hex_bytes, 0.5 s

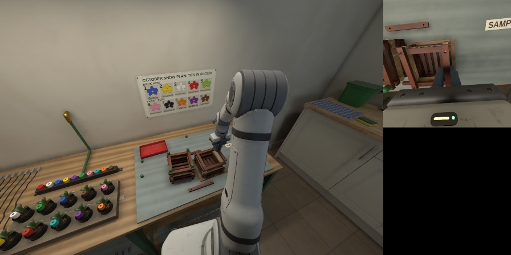R 161 584 535, -1 100 0, 93 1 36, 15. Camera 726, 0 62 79, 100 0 0

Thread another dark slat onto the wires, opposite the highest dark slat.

7FF7FF953800800800FFF
